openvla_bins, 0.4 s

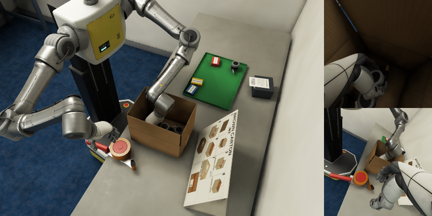R -244 140 1033, -11 69 72, 67 -48 57, 60, tips 12 13 134, 25 89 135, 6 89 136, -11 89 131. L -39 81 1387, 20 23 95, 78 -63 -1, 37, tips 15 -25 133, 26 -80 136, 7 -78 135, -11 -73 132. Base. Camera 1992, -1 -60 -80

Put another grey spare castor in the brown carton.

128 128 128 128 128 128 147 128 128 128 128 128 128 128 128 128 128 128 128 128 128 128 128 128 128 100 129 134 129 128 123 129 128 125 129 128 126 128 128 128 128
